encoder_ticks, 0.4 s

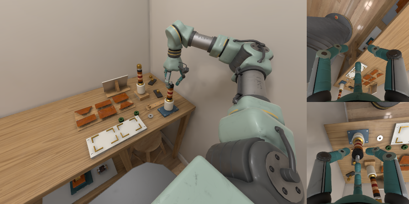R joints 117 69 -105 94 -124 124 111, 447 -466 211, -1 -1 -100, 64 77 -2, 46, tips 0 -31 146, 26 15 146, -27 15 146. L joints 113 63 -67 135 -108 144 85, 278 281 302, 0 0 -100, 50 87 0, 55, tips 0 36 146, 31 -18 146, -31 -17 146. Torso joints 365. Base. Head -39 42. Camera 90 -53 556, 58 -47 -67, -63 -78 0
3374,2835,849,3118,639,3456,3312,46,0,-31,146,26,15,146,-27,15,146,3328,2760,1281,3579,825,3685,3014,55,0,36,146,31,-18,146,-31,-17,146,365,0,0,2048,1607,2523

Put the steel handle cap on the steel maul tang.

3427,2817,838,3090,624,3519,3264,46,0,-31,146,26,15,146,-26,15,146,3328,2760,1281,3579,825,3685,3014,55,0,36,146,31,-18,146,-31,-17,146,365,0,0,2048,1608,2523
